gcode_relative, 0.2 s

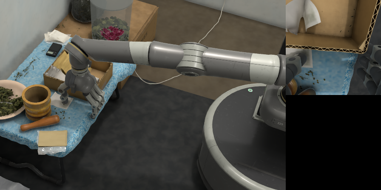R 228 -754 21, 0 0 -100, -5 100 0, 108, tips 0 -67 175, 30 65 178, 0 64 178, -30 64 178. Camera 1364 -131 1372, -67 -22 -71, -38 92 7

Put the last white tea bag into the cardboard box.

G91 G1 X0.4 Y0.4 Z-1.2 A0.0 B0.0 C0.0 S109.0
